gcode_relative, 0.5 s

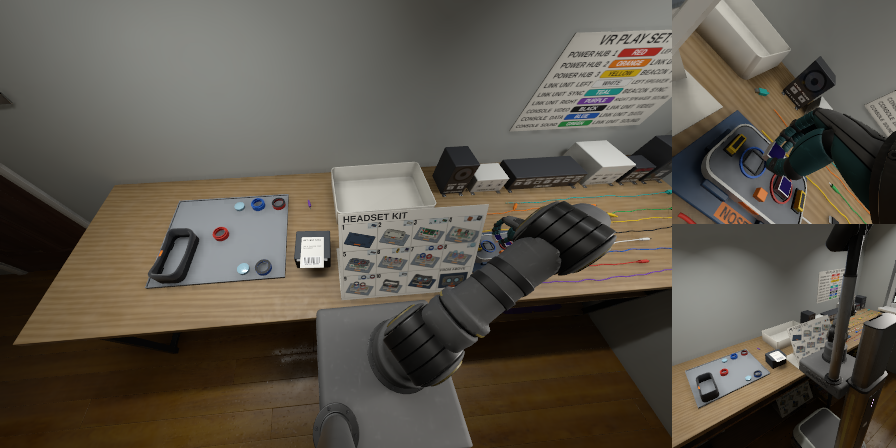R 367 -420 890, 0 0 -100, 100 2 0, 19, tips 13 22 104, 18 54 105, 3 54 105. Base. Head -5 55. Camera 11 151 1540, 57 -5 -82, -9 -100 0

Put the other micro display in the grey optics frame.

G91 G1 X0.2 Y-0.4 Z-19.3 A0.0 B0.0 C0.0 S4.6
